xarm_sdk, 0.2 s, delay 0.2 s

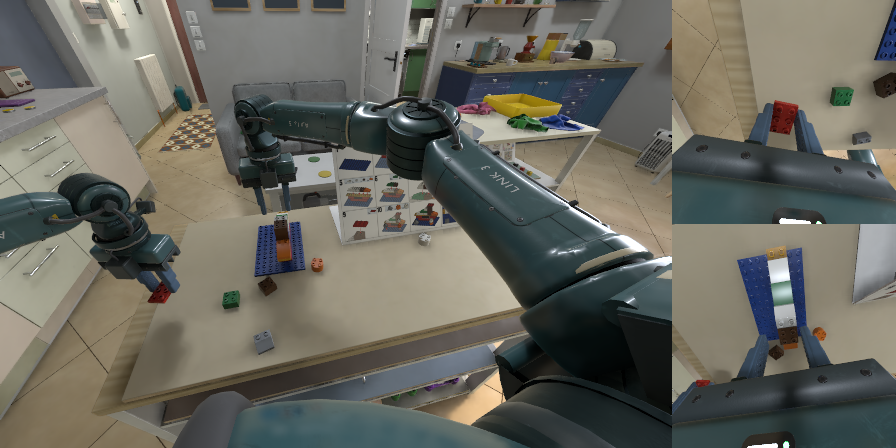R 597 -83 162, -1 0 -100, -14 -99 1, 45. L 508 171 102, 0 0 -100, -42 -91 0, 30. Base. Head -23 40. Camera 107 -33 505, 70 -30 -64, -39 -92 0
right.set_servo_cartesian([596.8, -82.8, 162.4, 179.7, 0.5, -8.1])
right.set_gripper_position(349)
left.set_servo_cartesian([507.8, 170.8, 101.6, 179.9, -0.2, -25.1])
left.set_gripper_position(235)
base.move(0.0, 0.0, 0.0)
head.move(-22.9, 40.1)

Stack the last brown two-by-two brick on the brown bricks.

right.set_servo_cartesian([529.8, -42.3, 145.7, 180.0, 0.3, 5.8])
left.set_servo_cartesian([469.0, 187.5, 140.7, 179.8, 0.6, -9.5])
left.set_gripper_position(0)
base.move(0.0, 0.2, 0.0)
